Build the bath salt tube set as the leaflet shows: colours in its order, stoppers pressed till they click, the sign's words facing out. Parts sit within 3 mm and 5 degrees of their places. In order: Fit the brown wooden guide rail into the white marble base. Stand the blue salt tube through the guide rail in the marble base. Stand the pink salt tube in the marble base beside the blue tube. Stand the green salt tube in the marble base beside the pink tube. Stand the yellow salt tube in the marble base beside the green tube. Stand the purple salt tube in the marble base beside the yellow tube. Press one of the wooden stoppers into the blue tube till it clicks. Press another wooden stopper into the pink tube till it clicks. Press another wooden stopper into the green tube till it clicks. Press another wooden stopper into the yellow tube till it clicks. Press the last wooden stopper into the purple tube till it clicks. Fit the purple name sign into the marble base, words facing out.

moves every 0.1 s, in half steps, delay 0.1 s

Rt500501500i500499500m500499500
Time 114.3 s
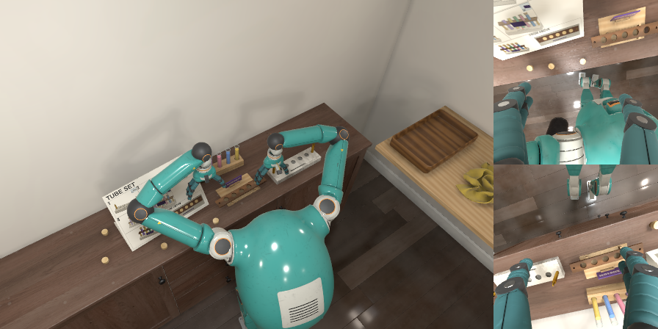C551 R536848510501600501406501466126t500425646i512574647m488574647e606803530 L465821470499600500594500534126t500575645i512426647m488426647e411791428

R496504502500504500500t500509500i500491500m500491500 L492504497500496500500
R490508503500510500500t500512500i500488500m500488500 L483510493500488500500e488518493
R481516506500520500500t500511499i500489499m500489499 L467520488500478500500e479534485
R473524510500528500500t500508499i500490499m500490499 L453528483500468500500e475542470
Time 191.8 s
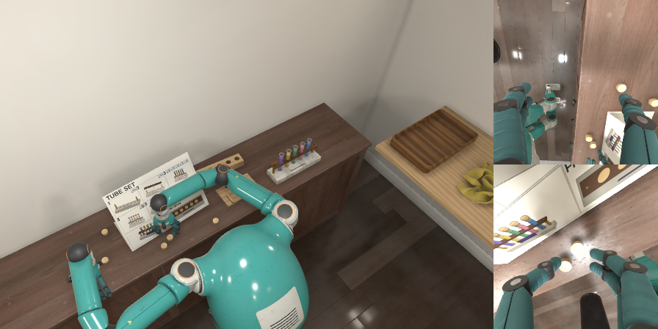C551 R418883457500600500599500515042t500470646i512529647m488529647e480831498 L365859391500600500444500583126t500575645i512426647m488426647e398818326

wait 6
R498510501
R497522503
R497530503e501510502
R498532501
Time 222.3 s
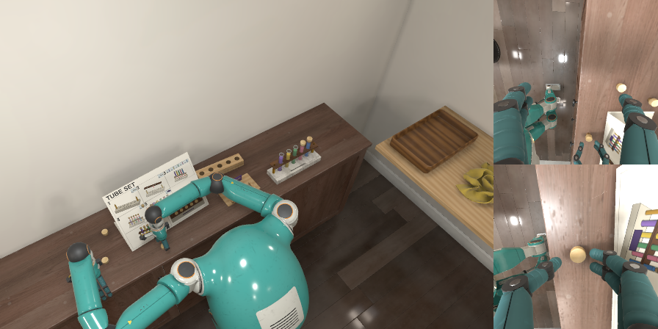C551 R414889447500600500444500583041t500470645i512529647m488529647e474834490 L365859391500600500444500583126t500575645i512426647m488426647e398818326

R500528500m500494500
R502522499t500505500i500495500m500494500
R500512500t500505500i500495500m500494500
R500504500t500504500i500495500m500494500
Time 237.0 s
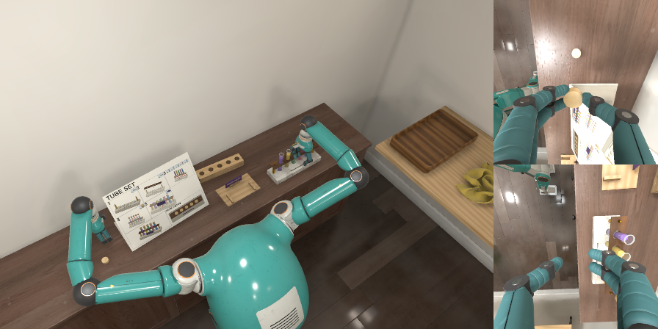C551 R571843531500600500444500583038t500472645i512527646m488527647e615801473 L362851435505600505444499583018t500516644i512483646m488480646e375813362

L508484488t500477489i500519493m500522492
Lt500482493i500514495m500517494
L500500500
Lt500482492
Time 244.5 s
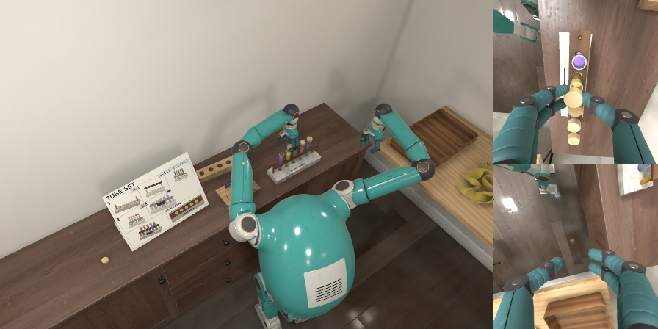C551 R655843550500600500464500593038t500472645i512527646m488527647e684801484 L561855563507600502445502584018t500517645i512483646m488481646e502808512

L499510502
L500510500
L500510500
L500508500
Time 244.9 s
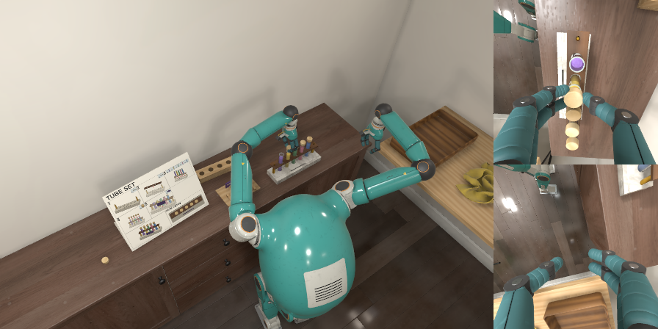C551 R655843550500600500464500593038t500472645i512527646m488527647e684801484 L560858563506600503446501584018t500517645i512483646m488481646e501809513

L500508500
L500510500
L500510500
L500510500
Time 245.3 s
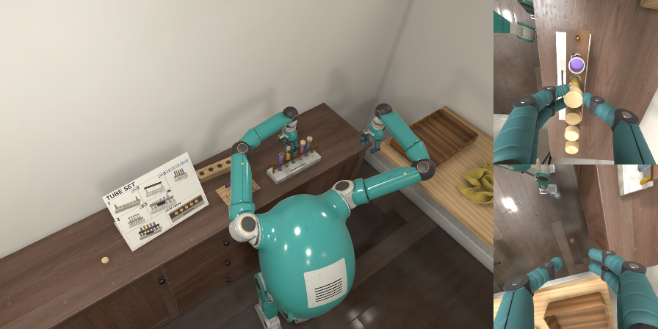C551 R655843550500600500464500593038t500472645i512527646m488527647e684801484 L560860563506600503446501584018t500517645i512483646m488481646e500810513

L500510500
L500510500
L500510500t500480492i500515495m500518493
L500514500t500478490i500517494m500521492
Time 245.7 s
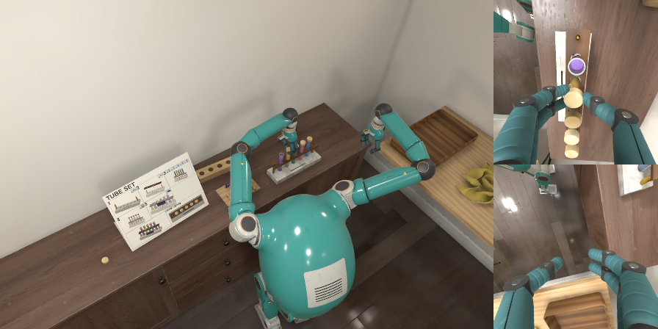C551 R655843550500600500464500593038t500472645i512527646m488527647e684801484 L560861563506600503446501584018t500517645i512483646m488481646e500810513

L500518500t500475487i500519492m500523490
L500520500t500474487i500520492m500524490
L499524502
hold
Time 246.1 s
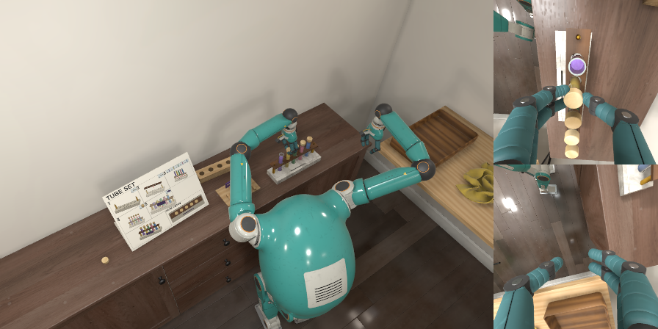C551 R655843550500600500464500593038t500472645i512527646m488527647e684801484 L560862563507600503445501584017t500516645i512483645m488481646e499811513

L499500502500500500500t500473486m500522492
L500500500499500502500
hold
hold
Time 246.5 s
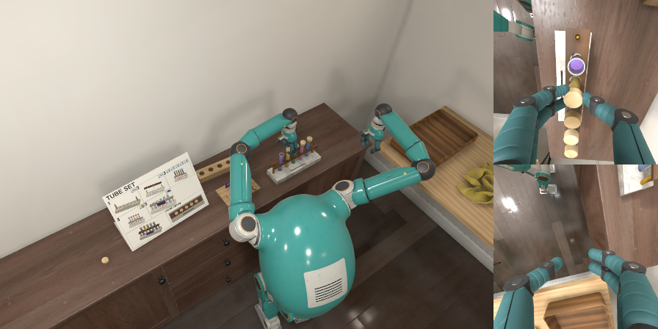C551 R655843551500600500464500593038t500472645i512527646m488527647e684801484 L560862563507600503445501584018t500516645i512483646m488480646e499811513

L500502500
hold
Lt500480490i500515494m500517494
L500500500t500493497i500505498m500506498
L500498500499500502500t500501500i500499500m500499500
Lt500502500i500498500m500498500
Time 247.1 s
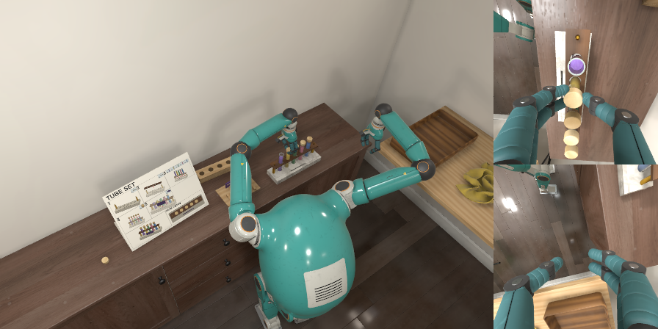C551 R655843550500600500464500593038t500472645i512527646m488527647e684801484 L560861563506600503445501584019t500517645i512482646m488480646e500811513

Lt500503500i500497500m500497500
Lt500503500i500496500m500496500
Lt500508500i500493500m500493500
Lm500496500
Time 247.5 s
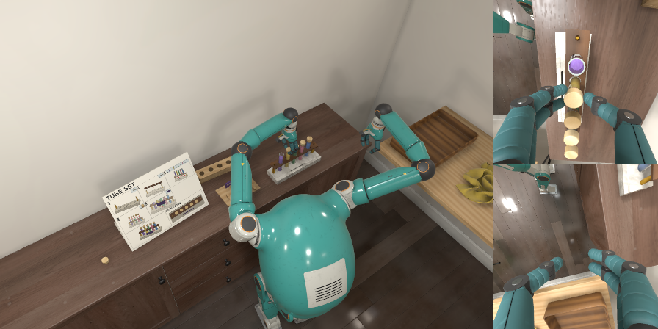C551 R655843550500600500464500593038t500472645i512527646m488527647e684801484 L560861563506600502445501584026t500520645i512479646m488477646e500811513

hold
L498496499t500504500i500496500m500498500
L495480496
L489464492
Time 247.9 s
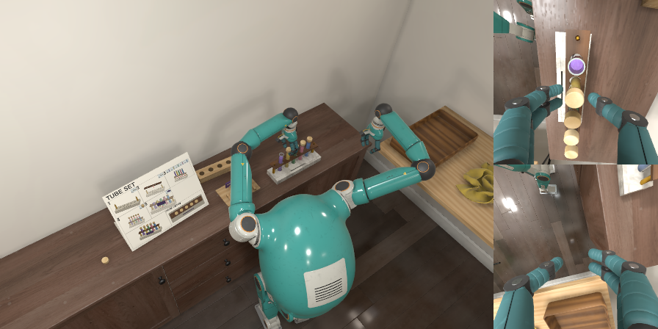C551 R655843550500600500464500593038t500472645i512527646m488527647e684801484 L560861563506600502445501584038t500528645i512473646m488472647e500810513

L465462473
L438468456
L412486441
L398504430
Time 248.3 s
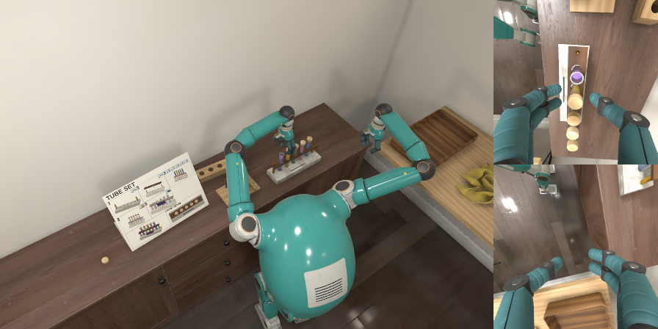C551 R655843550500600500464500593038t500472645i512527646m488527647e684801484 L553854558506600503445501584042t500529645i512471646m488471647e491806511

L391514425
L391516425
L393516423498500503500
L393516423
